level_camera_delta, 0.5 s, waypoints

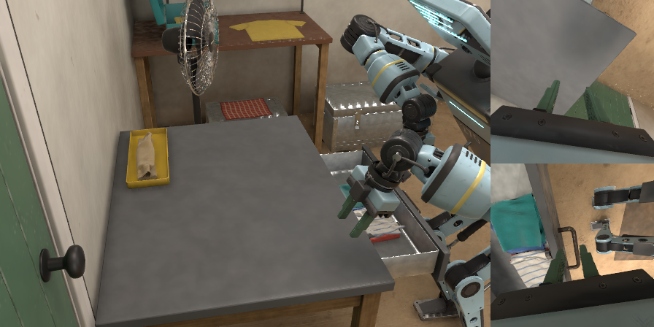R 479 784 1202, 2 100 1, 97 -2 23, 27. L 217 662 809, -39 92 6, 33 20 -92, 45. Base. Camera 1554, -1 53 85, 100 2 0

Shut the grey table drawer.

R518570472490507548500 L500500500 B500500500
